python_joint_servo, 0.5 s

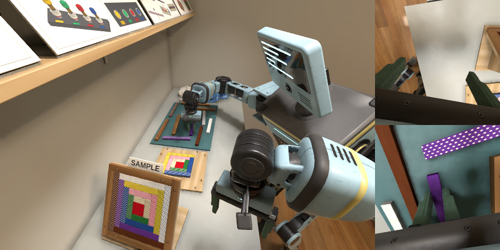R joints 116 85 -76 116 -89 94 -27, 424 -447 28, 0 0 -100, 85 -53 0, 19. L joints 159 31 -106 77 -63 99 80, 580 210 226, 0 -1 -100, 60 -80 0, 110. Torso joints 260. Base. Camera 779 404 666, -30 -78 -55, -92 38 -3
right.servo_j([2.028, 1.481, -1.328, 2.031, -1.552, 1.646, -0.467])
right.gripper.move(0.019)
left.servo_j([2.781, 0.543, -1.850, 1.337, -1.093, 1.721, 1.404])
left.gripper.move(0.110)
torso.move(0.260)
base.move(0.000, 0.000, 0.000)

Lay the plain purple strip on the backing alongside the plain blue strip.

right.servo_j([2.067, 1.465, -1.278, 2.025, -1.513, 1.724, -0.453])
right.gripper.move(0.013)
